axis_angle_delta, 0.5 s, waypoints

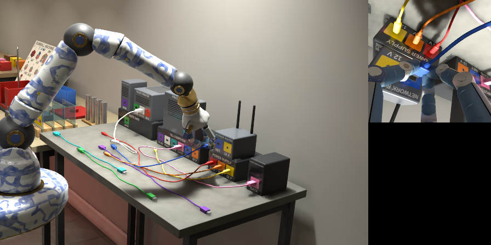R 623 -209 118, 50 5 -86, -6 100 2, 6, tips 0 -23 145, 3 2 145, -6 2 147. Base. Camera -424 -1419 653, 59 75 -28, 80 -60 6

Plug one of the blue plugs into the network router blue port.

position: 1.1 0.1 0.1; rotation: -0.40 -0.72 0.57 2.4; gripper: 3.3; thumb: 0.0 2.6 -1.4; index: -3.2 -1.9 -3.2; middle: 3.7 -2.0 -3.7
base: 0.0 0.0 0.0
